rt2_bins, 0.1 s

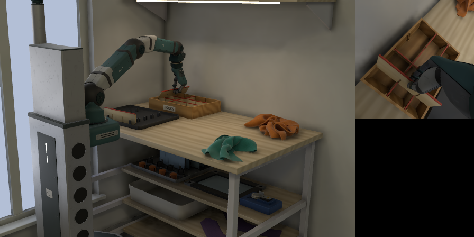R 735 165 106, 9 62 -78, 4 -79 -62, 0, tips 15 37 124, 21 53 126, 4 53 125. Base. Camera -1056 -1579 587, 70 67 -25, 70 -72 1

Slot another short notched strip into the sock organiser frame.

0 128 128 126 128 128 128 255 128 128 128 128 128 128 128 128 128 128 128 128
